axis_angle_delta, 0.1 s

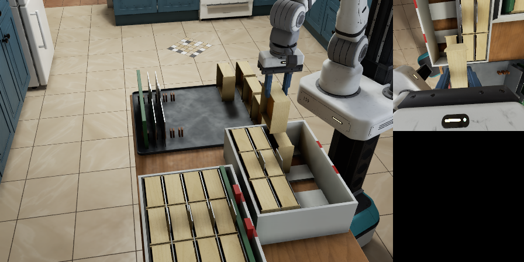R 512 137 256, 0 -1 -100, 93 -38 1, 39. Base. Camera 1212 848 876, -41 -67 -62, -85 53 0

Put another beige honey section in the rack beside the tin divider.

position: 1.2 5.3 -0.1; rotation: 0.94 -0.32 -0.14 0.3; gripper: 3.3
base: 0.0 0.0 0.0
